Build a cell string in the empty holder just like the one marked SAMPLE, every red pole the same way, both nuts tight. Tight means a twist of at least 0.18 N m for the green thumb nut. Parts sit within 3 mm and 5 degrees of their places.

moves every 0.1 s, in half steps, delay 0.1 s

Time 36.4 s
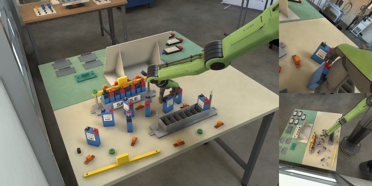C537 R528692502500600500579500562075t515502625i524592626m507591625r490540566e567609457

Rt499504500i500497500m500495500
Rt499504500i500497500m500495500
Rt500504500i500497500m500495500
Rt500504500i500497500m500495500
Rt500504500i500496500m500495500
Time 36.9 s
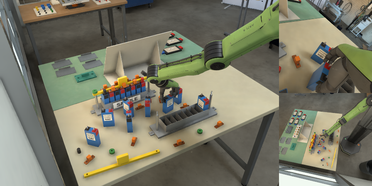C537 R528692502500600500579500562062t515508625i524587626m507583625r490540566e567609457

Rt500504500m500495500
Rt500504500i500496500m500499500
Rt500499500i500495500
hold
Ri500495500
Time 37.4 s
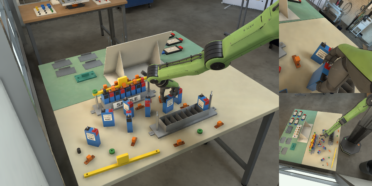C537 R528692502500600501579500562055t515510625i524580626m507580626r490540566e567609457

R498494498t500506499i499497499m499496499
R498486498502500498500t501519498i499492499m499491498r500500498
R496468496504500496500t502530494i499487497m499486496r500500497
R494446497505500493500t502532493i499484497m500485495r500500497
R491420495505500493500t502533493i498482497m500483495r500500497
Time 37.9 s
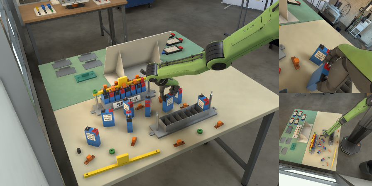C537 R527687501502600502579497562050t515513624i524578625m506578625r490540564e568610457

R493402493507498491500r500500497
R490404499499500488500r500500497
R485428511486502483500r500501497
R480442524476506482500
R485444530472510484500r500501497
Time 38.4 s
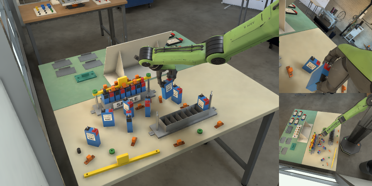C537 R525666502513599499578490562050t514512624i523577625m506578625r490541559e568606462

R489446531477504490500
R491454529488488499500
R492468523500474504500r500501499
R495486511509468507500
R498496500513466507500
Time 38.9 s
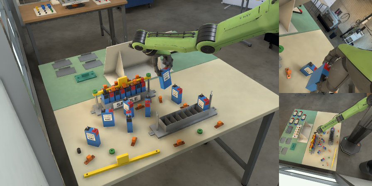C537 R522655509518598489572494570050t515512624i523577625m506578625r490542556e560596466

R503498494515464507500
R511498487515466507500
R520498476512466505500
R531498467512464505500
R539498462512464503500
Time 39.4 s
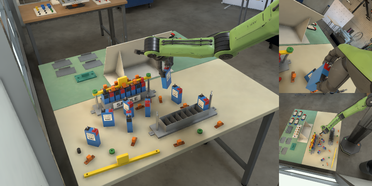C537 R524655506513599507546488588050t515512624i523577625m506578625r490543556e578606470

R545498460510464503500
R549498459508466503500
R553496461508466503500
R555494465507464505500
R557492465506462503500
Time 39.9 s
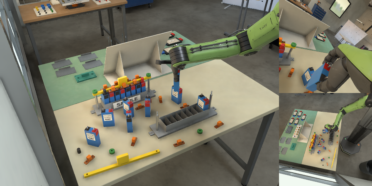C537 R538654497505598520515480597050t515512624i523577625m506578625r490543556e602607477

R559486466504462502500
R561482466504464502500
R559480468502464502500
R558476471502464498500
R555470469502464496500
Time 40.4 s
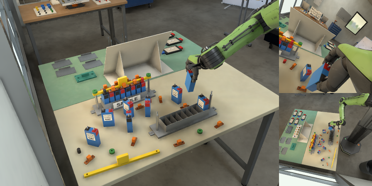C537 R554650489494597524481476595050t515512624i523577625m506577625r490543556e620590490

R545472470501468494500
R532478473501474494500
R518488482499484494500
R507496491
hold
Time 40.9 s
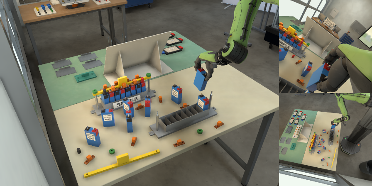C537 R563645483493597523458476588050t515512624i523577625m506577625r490543556e609562501

R502498500500500500500
hold
R500498500
hold
hold
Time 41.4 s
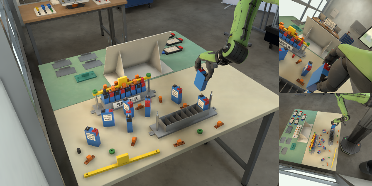C537 R563645483493597523458476588050t515512624i523577625m506577625r490543556e609562501

R502502498
R502514500e502520500
R500532498e502534500
R500544498e502546500
R500542498e500546500
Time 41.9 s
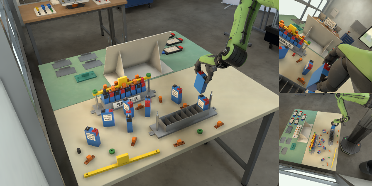C537 R563650484493597523458477588050t515512624i523577625m506577625r490543556e609565501

R500532498e496536500
R502516496e498520500
hold
hold
R500498500
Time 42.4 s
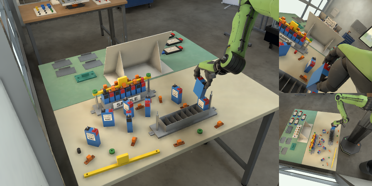C537 R563655483493597523458476588050t515512624i523577625m506577625r490543556e609573501

hold
R500500500
R502518504496500500500
R505542512488500499500t502534492i499484497m499484496
R506562520482498500500
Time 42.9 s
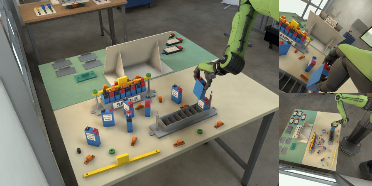C537 R563658484493598520458479588050t514512624i523577625m506577625r490543556e609572501

R504570524478496498500
R502564520482498498500
R501550512488500497500
R500532504492500499500
R498518500
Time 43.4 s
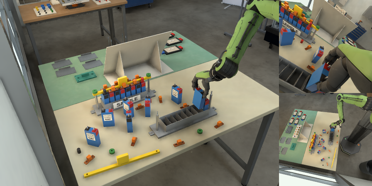C537 R564675489495600505457494590050t514512624i524577625m506578625r490543556e617578500

R496508498
hold
hold
R502498498
hold
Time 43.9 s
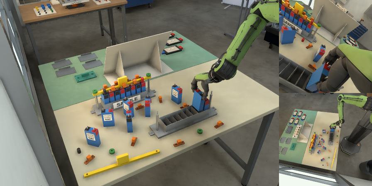C537 R563677489496600504457495590050t514512624i524577625m506578625r490543556e621582498

hold
R500500498502502498500
R500502496504502498500
R502504496502502498500
R500506498
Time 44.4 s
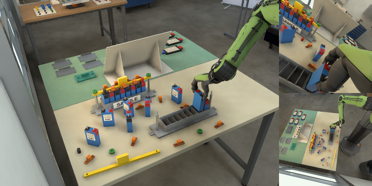C537 R564677488497600505458494590050t514512624i524577625m506578625r490543556e624585497

R500508498500500498500
R498510498
R500510500
R500508500500500500500
R500510500500502500500
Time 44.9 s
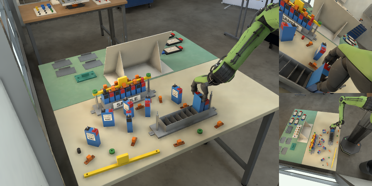C537 R564680489498600505458495590050t514512624i524577625m506578625r490543556e627590495

R500510500
R500510498498500500500
R498510498
R498510500500500498500
R500510500
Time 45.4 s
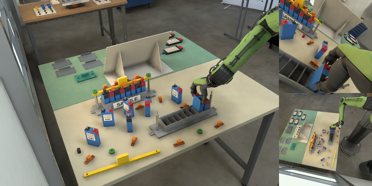C537 R563683489499600503458496591050t514512624i524577625m506578625r490543556e629594492

R500508500
R500510500498500500500
R500510500
R500510498500500498500
R500510498500500498500
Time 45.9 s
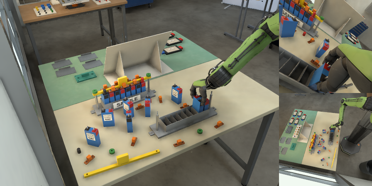C537 R563686489500600503458498591050t514512624i524577625m506578625r490543556e630597490

R500510500
hold
hold
hold
R500498500
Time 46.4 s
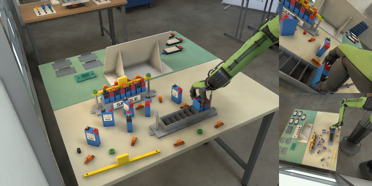C537 R563688489501600502458498591050t514513624i524577625m506578625r490543556e631600489

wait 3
Rt503532493m500484496
R500500500t501515498i499493499m500492498
Rt500499500i500501500m499500500
Rt500498500i500502500m500502500
Rt500498500i500502500m500503500
Rt500497500i500503500m500503500
Rt500493500i500508500m500507500r500499503
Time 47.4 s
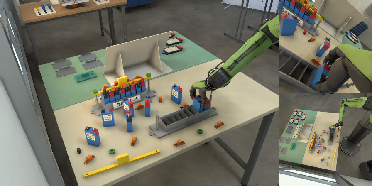C537 R563688489501600502458498591056t514510624i524580626m506581626r490543556e631600489

Rt501491500i500511500m500510500r500499505
Rt501494500r500499505
Rt501498500r500499506
Rr500499505
R500494498
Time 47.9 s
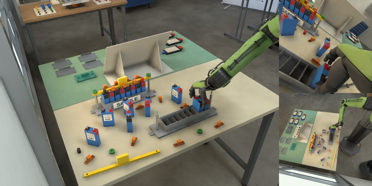C537 R563688489501600502458498591075t515501624i524591626m506591626r490541563e631600489

R500484498502500502500t500501500
R500468498502500504500r500500501
R502452498505498506500
R500444500505496506500
R498446502505496508500
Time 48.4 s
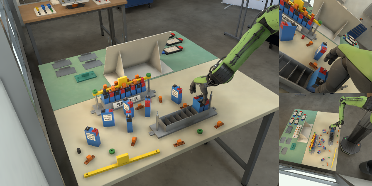C537 R563680489498600505458494590074t515502624i524591626m506591626r490540566e628592494

R476460500505494508500
R445478497505492506500
R426492499507492505500
R420498501506494503500
R414498502504494504500
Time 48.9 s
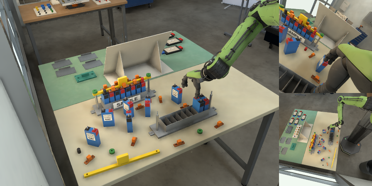C537 R551673489491599509453488587074t515502624i524591626m506591626r490540566e620586497

R406498503504494502500
R400498505504494500500
R396496505504494498500
R396496507502492498500
R396496509502492496500
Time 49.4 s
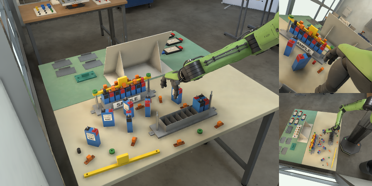C537 R525673490491599512448485584074t515502624i524591626m506591626r490540566e614611484

R397498511500494496500
R397498511498494496500
R399498513497492494500
R399496513497490492500
R401496515495490492500
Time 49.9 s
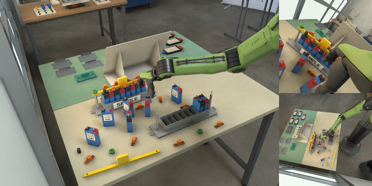C537 R497673492496599511442489581074t515502624i524591626m506591626r490540566e591622470

R407498515495490494500
R423498513495492494500
R443498509496492496500
R467498507
hold
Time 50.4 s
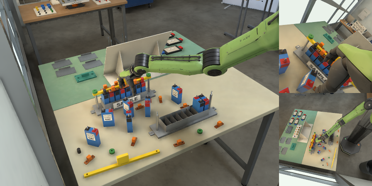C537 R477672495501600506436496576074t515502624i524591626m506591626r490540566e566618459

R500500500
hold
R500500500500500500500
R500516498
R499540494496498500500
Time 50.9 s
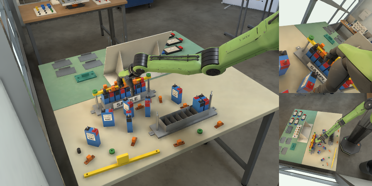C537 R476673495501600506435496576074t515502624i524591626m506591626r490540566e565617459

R499562494494496501500
R500570498494496501500
R502564498494496501500
R502544498496498502500
R502526500
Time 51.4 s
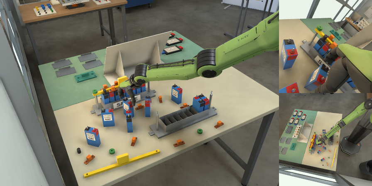C537 R476689494501600501433500574074t515502624i524591626m506591626r490540566e560616454

R502516500498500500500
R500510500
hold
R500500500
hold
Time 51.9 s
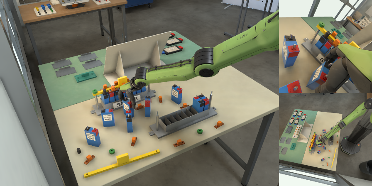C537 R476692494500600500433500574074t515502624i524591626m506591626r490540566e557614453

Rt500501500m500499500
Rt500505500i500496500m500495500
hold
Rt500505500i500496500m500495500
Rt500504500i500496500m500495500
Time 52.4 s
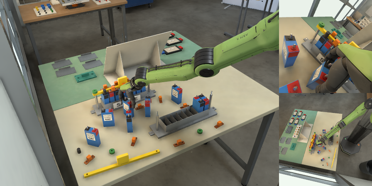C537 R476692494500600500433500574066t515506624i524588626m506587626r490540566e557614453

Rt500504500i500495500m500495500
Rt500504500i500495500m501495500
Rt500504500i500495500m501495500
Rt500504500i500495500m500500499
Rt500499500i500495500
Rt500506500i500497500m500495499
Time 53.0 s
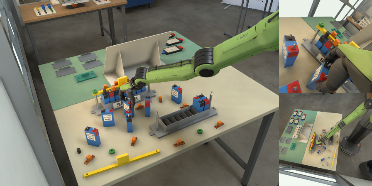C537 R476692494500600500433500574054t515512624i524581626m507581626r490540566e557614453

Rt501519497i499492499m500489498r500500497
Rt502531494i499487498m500485497
Rt503532492i499485497m499485496r500500497
Rt503533492i498483497m499483496r500500497
R500496500
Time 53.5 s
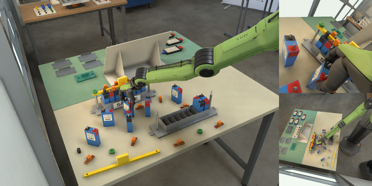C537 R476692494500600500433500574050t515514624i524579625m506579625r490541563e557614453

R500490498r500500497
R498476498502500500500r500501497
R498460496504502500500
R497438494506502499500r500501497
R499414492506502499500
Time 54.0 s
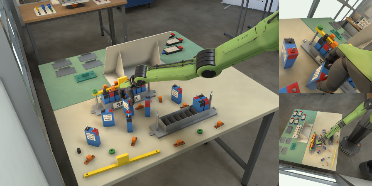C537 R476687494501600501433500575050t515514624i523579625m506579625r490541558e560616455

R497400492508504499500
R497396492506504497500t502532492r500501499
R505400491506504497500
R517408488508506497500
R543434482506508501500
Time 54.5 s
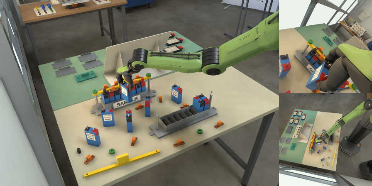C537 R476663492502600508436495577050t515514624i523579625m506579625r490543556e566617460

R568466478507510505500
R590492474507510507500
R596498473507510507500
R600500475505508508500
R600500477505508508500
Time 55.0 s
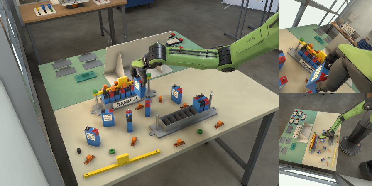C537 R495654487498599514443487581050t515514624i523579625m506579625r490543556e584620470

R602500479505508506500
R603500481503508506500
R603502483503506506500t501532492i499484497
R603502485502506504500
R601502487502506504500
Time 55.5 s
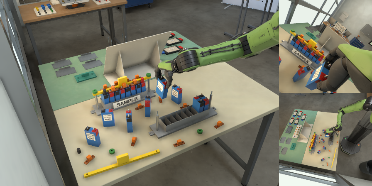C537 R522654482491598519450479584050t515514624i523579625m506579625r490543556e607611484

R598500491500506502500
R594502493500506502500
R588502494500506500500
R574502497500506498500
R560502499500506498500
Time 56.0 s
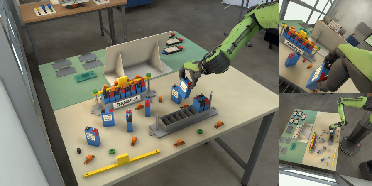C537 R548654481489597520454477586050t515514624i523579625m506579625r490543556e615587497

R538502499
hold
hold
hold
R502498500
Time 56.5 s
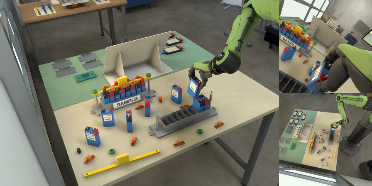C537 R556654481490597520456478587050t514514624i523579625m506579625r490543556e612578500

hold
R500504500500500498500
R503532506494500497500
R505560514487500493500
R506582520483500493500
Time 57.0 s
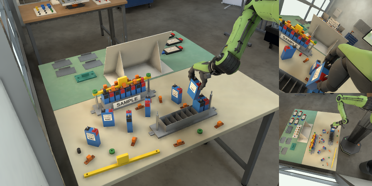C537 R557657481492598519456480588050t514514624i523579625m506579625r490543556e615580500

R504590518483500493500
R501572510487500493500
R498546502494502497500
R496518500
R498504500500500500500
